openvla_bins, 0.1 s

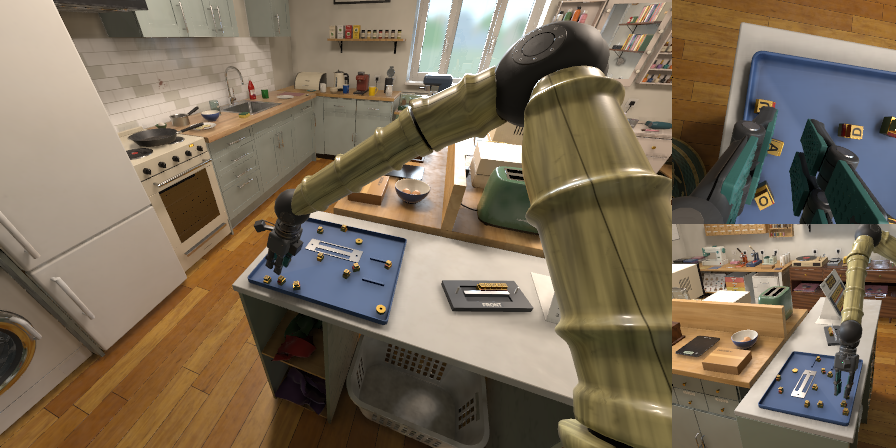R -171 114 768, -31 66 68, 48 -51 71, 24. Base. Camera 1507, 0 -81 -59

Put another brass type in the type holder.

126 130 130 129 129 128 54 128 128 128
